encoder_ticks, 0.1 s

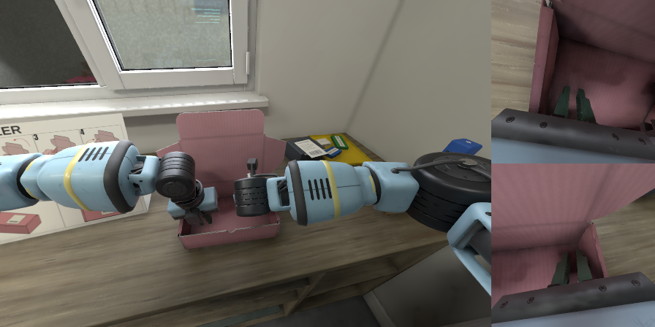R joints 123 14 -102 103 47 -88 -102, 574 -29 27, 62 -13 -77, 18 -94 30, 14. L joints 127 38 -101 114 81 -74 -92, 494 130 16, 14 -8 -99, 18 -98 11, 14. Torso joints 291. Base. Camera 231 3 443, 78 3 -63, 3 -100 0
3446,2204,885,3214,2585,1052,888,14,3489,2479,900,3341,2971,1204,1001,14,291,0,0,2048

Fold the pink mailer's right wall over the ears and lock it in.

3444,2211,870,3231,2542,1055,908,14,3469,2477,886,3333,2949,1223,1002,14,291,0,0,2048
